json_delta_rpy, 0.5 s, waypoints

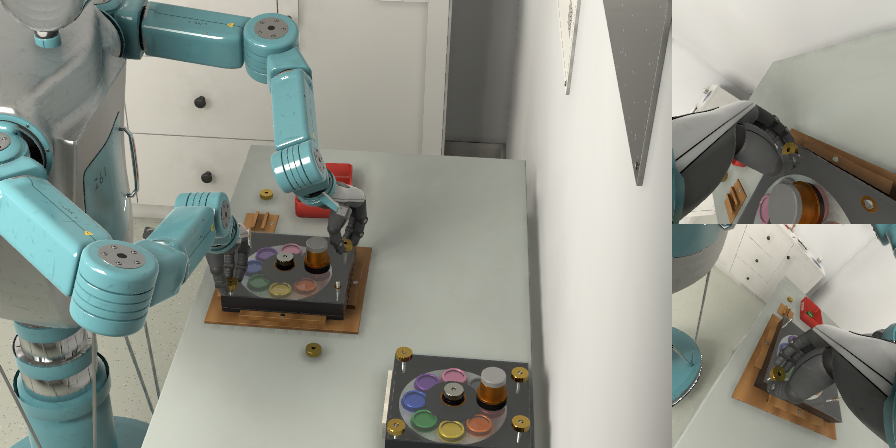R 347 -75 63, 0 0 -100, 19 98 0, 24, tips 15 27 124, 24 66 126, 6 67 126. L 520 50 62, 0 0 -100, -46 -89 0, 16, tips 17 -31 124, 23 -62 125, 6 -63 125. Base. Camera 690 -1465 1150, -10 82 -57, 99 12 -1

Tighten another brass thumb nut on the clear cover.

{"right": {"position": {"x": 1.0, "y": 0.7, "z": 0.6}, "rotation": {"roll": 0.1, "pitch": 0.4, "yaw": 48.9}, "grip": 0.29, "thumb": {"thumb_x": 0.0, "thumb_y": -1.6, "thumb_z": 0.0}, "index": {"index_x": 0.0, "index_y": 2.3, "index_z": 0.0}, "middle": {"middle_x": 0.0, "middle_y": 1.1, "middle_z": 0.0}}, "left": {"position": {"x": 0.6, "y": 1.5, "z": 0.4}, "rotation": {"roll": 0.1, "pitch": 0.0, "yaw": -48.9}, "grip": 0.01, "thumb": {"thumb_x": -0.3, "thumb_y": -13.7, "thumb_z": -3.9}, "index": {"index_x": -1.0, "index_y": 6.9, "index_z": -1.9}, "middle": {"middle_x": -0.1, "middle_y": 7.9, "middle_z": -2.9}}, "base": {"forward": -0.1, "left": 0.0, "turn_left": 0.0}}
